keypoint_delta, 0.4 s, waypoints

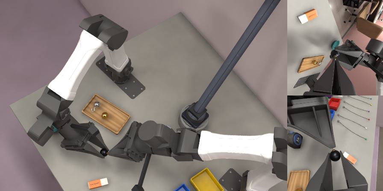R -15 1196 414, 63 66 -40, -46 -10 -88, 24. L 10 1179 404, -75 59 30, -60 -80 7, 1. Camera 2140, 8 89 45, 100 -9 0

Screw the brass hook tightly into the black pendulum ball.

R500500500496499491505501509 L500500500492489501509513498
